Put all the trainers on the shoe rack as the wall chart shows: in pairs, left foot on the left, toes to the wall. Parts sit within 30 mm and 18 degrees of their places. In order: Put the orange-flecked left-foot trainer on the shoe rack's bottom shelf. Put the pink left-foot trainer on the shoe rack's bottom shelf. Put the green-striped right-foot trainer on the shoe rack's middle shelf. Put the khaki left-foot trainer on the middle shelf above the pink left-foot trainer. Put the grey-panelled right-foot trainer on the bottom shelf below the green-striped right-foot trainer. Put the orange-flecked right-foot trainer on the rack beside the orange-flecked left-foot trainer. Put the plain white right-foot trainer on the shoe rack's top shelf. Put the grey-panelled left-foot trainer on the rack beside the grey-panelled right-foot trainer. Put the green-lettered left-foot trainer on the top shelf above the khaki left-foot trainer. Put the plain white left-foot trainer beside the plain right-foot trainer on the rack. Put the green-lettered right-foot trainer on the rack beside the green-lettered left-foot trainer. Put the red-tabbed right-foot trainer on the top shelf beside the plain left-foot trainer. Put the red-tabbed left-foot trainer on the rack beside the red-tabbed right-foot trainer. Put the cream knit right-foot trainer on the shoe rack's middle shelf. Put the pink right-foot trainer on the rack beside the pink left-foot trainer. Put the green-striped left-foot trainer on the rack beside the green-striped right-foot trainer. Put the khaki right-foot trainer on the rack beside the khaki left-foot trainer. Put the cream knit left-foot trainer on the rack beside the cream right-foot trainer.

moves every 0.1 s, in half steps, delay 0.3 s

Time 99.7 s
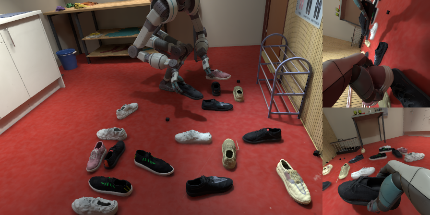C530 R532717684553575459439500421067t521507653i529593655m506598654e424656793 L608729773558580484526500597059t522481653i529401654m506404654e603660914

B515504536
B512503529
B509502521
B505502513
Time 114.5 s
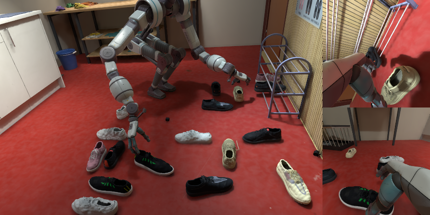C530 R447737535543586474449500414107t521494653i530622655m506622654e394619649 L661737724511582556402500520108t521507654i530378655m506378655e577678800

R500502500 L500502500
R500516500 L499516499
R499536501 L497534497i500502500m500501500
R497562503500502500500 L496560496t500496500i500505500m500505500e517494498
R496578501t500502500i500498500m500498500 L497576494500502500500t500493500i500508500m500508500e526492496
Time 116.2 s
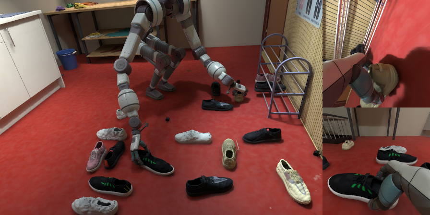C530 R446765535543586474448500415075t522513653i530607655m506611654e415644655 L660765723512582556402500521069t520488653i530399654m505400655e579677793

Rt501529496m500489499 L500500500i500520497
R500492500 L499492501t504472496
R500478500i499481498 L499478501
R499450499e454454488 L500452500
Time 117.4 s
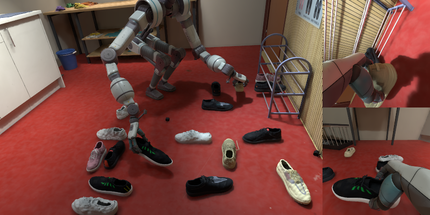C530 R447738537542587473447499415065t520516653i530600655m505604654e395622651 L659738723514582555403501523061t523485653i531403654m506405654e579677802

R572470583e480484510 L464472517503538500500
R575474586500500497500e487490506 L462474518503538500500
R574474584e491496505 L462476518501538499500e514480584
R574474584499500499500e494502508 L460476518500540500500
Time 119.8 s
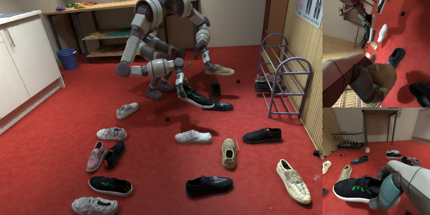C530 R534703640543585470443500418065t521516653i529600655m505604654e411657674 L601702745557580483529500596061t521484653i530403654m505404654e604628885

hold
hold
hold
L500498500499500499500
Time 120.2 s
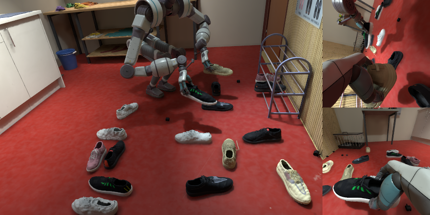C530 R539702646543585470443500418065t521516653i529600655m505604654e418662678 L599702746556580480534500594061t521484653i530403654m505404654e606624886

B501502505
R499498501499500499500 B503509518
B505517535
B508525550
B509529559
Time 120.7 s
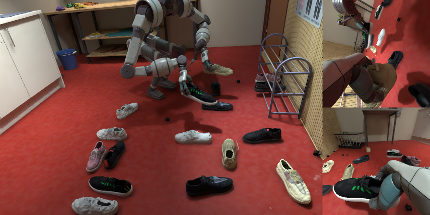C530 R541702646544585471444500417065t521516653i529600655m505604654e419662678 L600702747557580480533500594061t521484653i530402654m505404654e606624887

B509530561
B508527555
B506520541
B503511523
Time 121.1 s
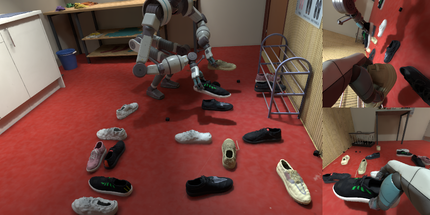C530 R571702664547585477457500410065t521517653i529600655m505604654e442662677 L615702772559580489519500598061t521484653i530403654m505404654e601624908

hold
hold
hold
hold
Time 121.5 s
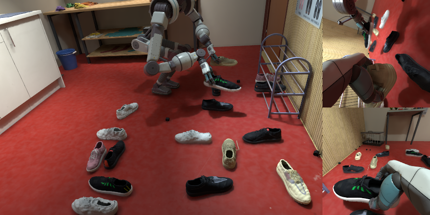C530 R591702680549585482466500406065t521516653i529600655m505604654e466662679 L623702792560580494508501600061t521484653i530403654m505404654e594623929

hold
R514498497497500495500 L514498497501500497500
R534498491497500490500 L534498491499500494500
R562498486494498485500e536514504 L563498483499500489500
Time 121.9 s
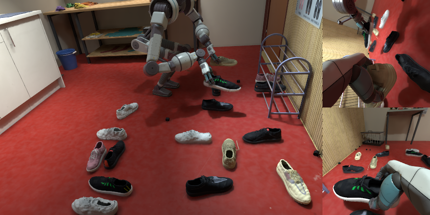C530 R590702679549585482466500406065t521517653i529600655m505604654e465662679 L623702791560580495509500600061t521484653i530403654m505404654e593624929

R585496481491496478500e549516504 L586498478498500488500
R599496478492496475500e560518507 L602498474498500488500
R603496478493498479500e567520508 L604498475498500488500
R605496477494498485500e579520509 L603500476500500491500
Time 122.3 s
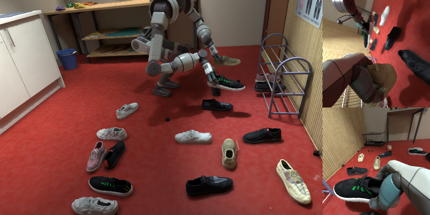C530 R600701677556580480467500406065t521517653i529600655m505604654e469664680 L632701789564577494508500600061t521484653i530403654m505404654e595625927

R603498476e583518509 L601500477500500496500t501473496m501509498
R601500477e588512509 L602500479
R601500477e590508509 L603500481
R602500479501500497500e590506509 L603500481
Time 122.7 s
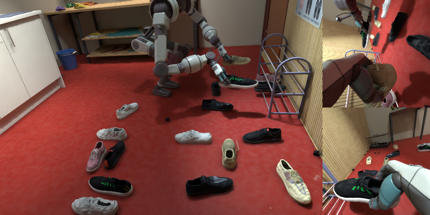C530 R622701672565572477468499405065t521517653i529600655m505604654e484668681 L654702783569572494508500600061t521484653i530403654m505404654e602628921

R601500477e592502509 L602500479
R601500477e592498509 L600500480
R601500477e591492511 L600500480
R600500480e592488513 L601500482
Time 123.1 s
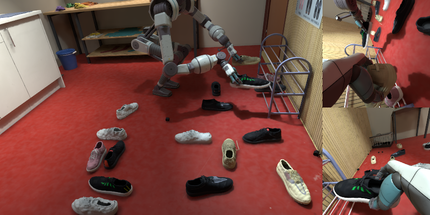C530 R644702667566572477468499405065t521517653i529600655m505604654e503670683 L676703779569572494508500600061t521484653i530403654m506404654e613628913

R600500480e592486513 L598500481
R593500479e588484513 L592500482
R584502479e581480512 L584502484
R576502481e572478512 L574502486500500500500
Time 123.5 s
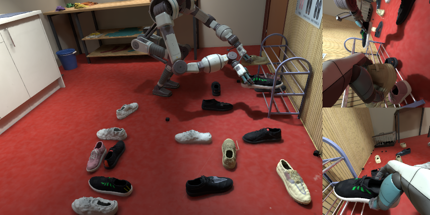C530 R665702662566572477468499405065t521517653i529600655m505604654e523669686 L698703775569572494508500600061t521484653i530403654m506404654e623627905

R569504485501500502500t503520497i500487498m500493499e567480512 L566506488499500503500t501480497i499514498m501507498
R560508485t501507500i500496500m500498500e562480511 L561510491499500503500t500493500i500505500m500502500
R553510486501500502500t500499500i500501500m500501500 L552512491499500503500t500501500i500499500m500499500
R540512491501498502500 L539512493501500502500
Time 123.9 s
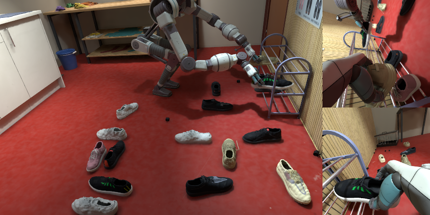C530 R684704657565572477468499405065t521516653i529600655m505604654e544664689 L717705771568573494508500600061t521485653i530402654m506404654e635623894

R526512493i500501500m500501500 L528512497501500502500i500499500m500499500
R513512495501500502500t501500500i500501500 L515510499t499499500m500499500
R507510496t500497500i500503500m500503500 L506506499t499501500i500498500m500497500
Rt500492500i500508500m500507500 Lt499504500i500494500m500492500
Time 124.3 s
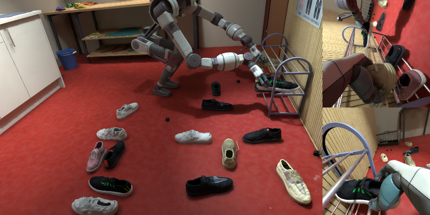C530 R693706655564574478468499405069t521514653i529601655m505606654e553660691 L726708770567574494508500600067t522488653i530400655m506402655e640620887

Rt500489500i500512500m501511500 Lt500507500i499491500m500488500
Rt500490500i500508500m501508500 L500502500m500492500
Rt500496500i500502500m501502500 Lt500502500i499497500
Rt500501500m500497500 Lt500498500i500501500
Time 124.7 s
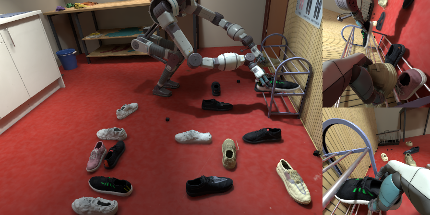C530 R694708654564574478468499405084t521507654i530609655m505613654e555660692 L727708770567574494508500600078t521492653i530394655m506394655e641620887

Rm500496500 Lm500501500
Rm500496500
L499500498
hold
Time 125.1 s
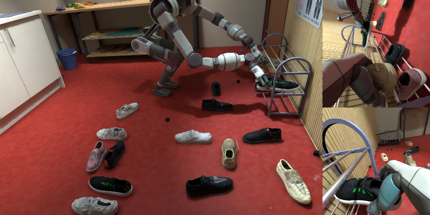C530 R694708654564574478468499405090t521503654i530612655m506615654e555660692 L727709770567574494508500600083t521494653i530391655m506391655e641620887

hold
hold
R500494500 L498494501
R500482500 L496484502
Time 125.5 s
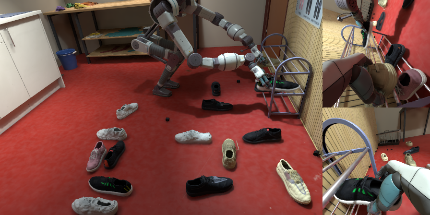C530 R694708654564574478468499405087t521504654i530612655m506612654e555660692 L727709769567574494508500600081t521493653i530392655m506391655e641621886

R500462500 L494464501
R499446503e497494486 L491448500
R491438505e491494482 L484438499
R480440508e482500482 L472438503
R455454512e457512482 L448452509
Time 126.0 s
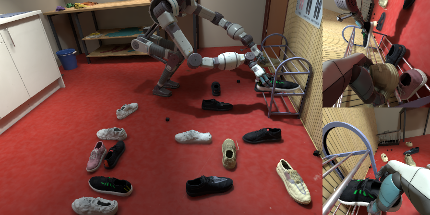C530 R694704654564574478468499405087t521504654i530612655m506612654e554660691 L726705770567574495508500600081t521493653i530392655m506392655e641619888

R428472517e434524480 L425470516
R405484520e413530480 L405484520
R395492523t500497500i500503500m500503500e402528481 L394492521t500502500i500498500m500498500
R399500523501496502500t500494500i500507500m500506500e404522480 L389498524t500506500i500494500m500494500
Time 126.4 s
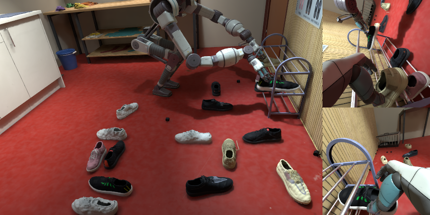C530 R689692656564574478468499405087t521504654i530612655m506612654e550660688 L720693771567574494508500600081t521493653i530392655m506392655e639615895

R412506521501490506500t500491500i500510500m500510500e412514478 L389502526501502502500t500509500i500491500m500491500
R430514521504482512500t501492500e426504471 L392510531501506502500t500511500i500489500m500489500
R448522522504474516500e440494466 L396520534499510503500t500508500i500492500m500492500
R460528523503468519500e448486464 L398530537500514504500t500505500
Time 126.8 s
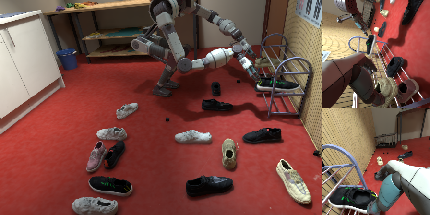C530 R668689661564574479469500405093t521501654i530615655m506615654e530666683 L698690775567574494508500600085t521495653i530390655m506389655e629616906

R462530522502466521500e453482461 L400536538503516505500
R461528520502466521500e457480459 L399538541503518505500
R459528521502466521500e459478460 L400540543501516506500
R459526521500466522500e460476462 L401538544501516506500
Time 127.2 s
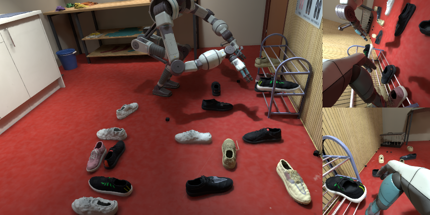C530 R656694667558581491486499401108t522493654i530622655m506622654e517665677 L675694782565575490515501599107t521506653i530378655m506379655e621614917

R457526522498466522500e463474463 L401538544503516505500
R456526520497466520500e465472462 L403538543503518505500
R456526518497466520500 L402536546503518505500
R456524516495468521500 L403536548503516505500
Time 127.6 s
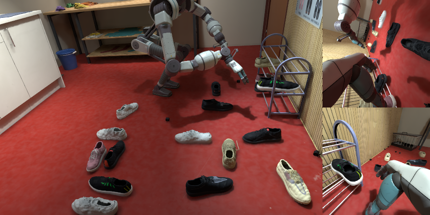C530 R647700672545589504511499401108t522493654i530622655m506622654e508661669 L654702790560578483527500596108t521506653i530378655m506378655e614609925

R454524515495468521500 L405536547503514505500
R454522515492466520500 L419530540503514505500
R453522513491466518500e475466465 L435524531502512504500
R455522512491466518500e478466466 L463514519
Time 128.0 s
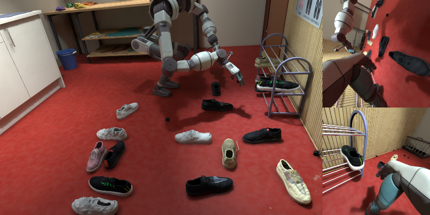C530 R636707677528596510537499407108t522493654i530622655m506622654e499654660 L630710801555580477539500592108t521506653i530378655m506378655e605603933

R455522512489466517500e478468471 L482508509501502502500
R453522513489466517500e478472475
R453520509486468516500e479472477
R454520508485468515500e479472477
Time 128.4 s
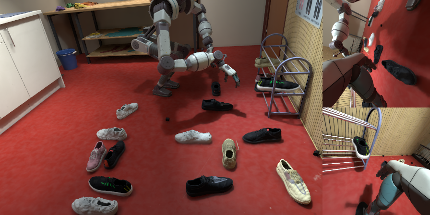C530 R626711679514599508557499418108t522493654i530622655m506622654e495649655 L619714806552581474545500589108t521506653i530378655m506378655e603602935

R455520510485466515500
R454520508485466515500
R456518507484468513500 L500500500
R455516505483468511500
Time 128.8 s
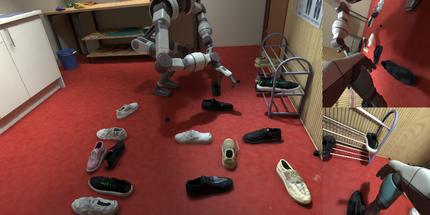C530 R616715681501600500575499434108t522493654i530622655m506622654e491643650 L618714807551582474546500589108t521506653i530378655m506378655e603602935

R458516506482466509500
R458516506481466507500
R461516507481468507500e481478485
R460516505480468506500e481476485
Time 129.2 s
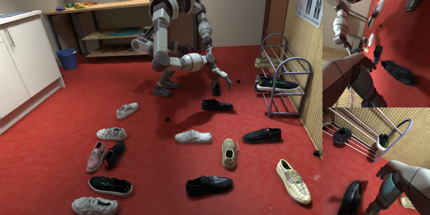C530 R606719682494599487589499454108t522493654i530622655m506622654e487638647 L618714807551582474546500589108t521506653i530378655m506378655e603602935

R462516504480466506500
R460514505479466504500
R463514508480468501500
R463514508480468501500
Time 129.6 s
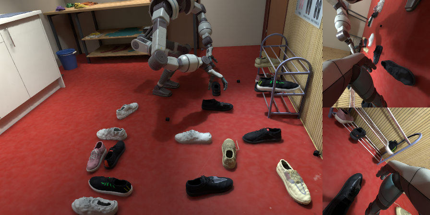C530 R597722682494596471597499477108t522493654i530622655m506622654e483634644 L618714807551582474546500589108t521506653i530378655m506378655e603602935

R463514508480468501500
R465510507479466499500
R466510509480466497500
R468512512479468495500e478482493
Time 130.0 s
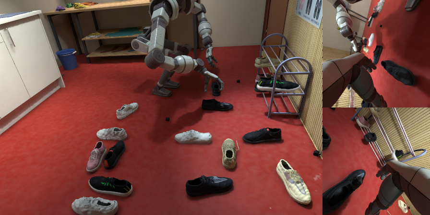C530 R589725683501590456600499502108t522493654i530622655m506622654e477630643 L618714807551582474546500589108t521506653i530378655m506378655e603602935

R466512513481468494500
R468510512481466494500
R466510513480466492500
R467508515482468491500
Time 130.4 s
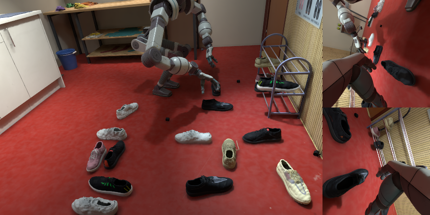C530 R583727685515582445597500526108t522493654i530622655m506622654e472627642 L618714807551582474546500589108t521506653i530378655m506378655e603602935

R468508517484468490500
R466508517483466489500
R467508519482466487500
R466508522484466486500
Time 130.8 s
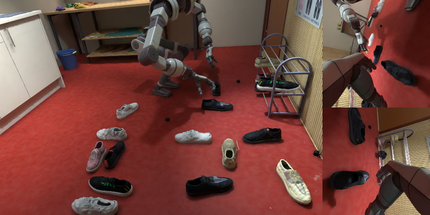C530 R577728687534573440587500549108t522493654i530622655m506622654e466623641 L618714807551582474546500589108t521506653i530378655m506378655e603602935

R466508522485468485500e485486497
R465508523485468485500
R467508524485468485500
R470522520489472488500
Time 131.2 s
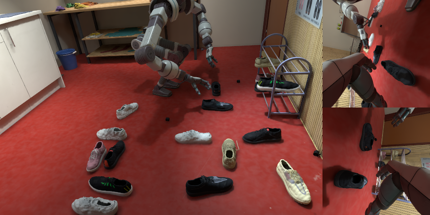C530 R571729692555561443573500569108t522493654i530622655m506622654e461621642 L618714807551582474546500589108t521506653i530378655m506378655e603602935

R479534515493478490500
R488536511497488495500
R496530505
R500518500
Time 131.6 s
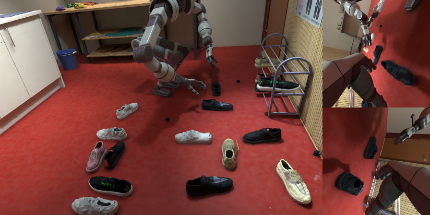C530 R564731697572550452555500583108t522493654i530622655m506622654e459619642 L618714807551582474546500589108t521506653i530378655m506378655e603602935

R502506499500500500500
R500500500
hold
R500500500
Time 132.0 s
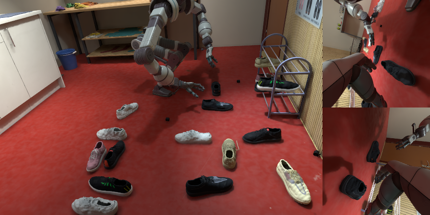C530 R563737698576547455551500586108t522493654i530622655m506622654e460623643 L618714807551582474546500589108t521506653i530378655m506378655e603602935

B501496505
B502489514
B504481524
B505475532
B506470538
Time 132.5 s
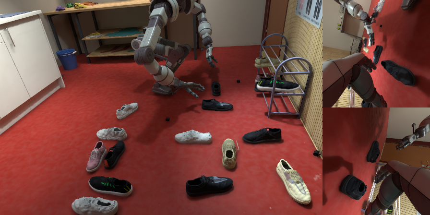C530 R563737698576547456550500586108t522493654i530622655m506622654e460623643 L618714807551582474545500589108t521506653i530378655m506378655e602602935

B507468542
B508467544
B508468542
B506471538
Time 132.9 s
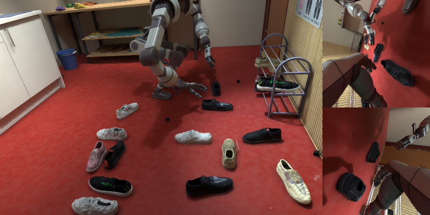C530 R570737696580547462543500590108t522493654i530622655m506622654e472623632 L615714809553582479537500593108t521506653i530378655m506378655e588602935

B505476532
B504482524
B502489514
hold
